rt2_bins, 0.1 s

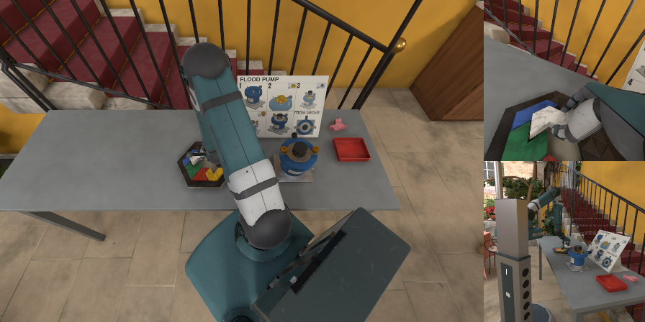R 517 -90 64, 28 29 -91, 73 -68 1, 15, tips 15 27 124, 16 68 125, 6 45 63. Base. Head -41 57. Camera -8 127 853, 40 -36 -84, -66 -75 0

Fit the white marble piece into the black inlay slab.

0 128 128 127 127 129 129 255 128 128 128 128 128 128 128 128 128 128 128 128 128 128
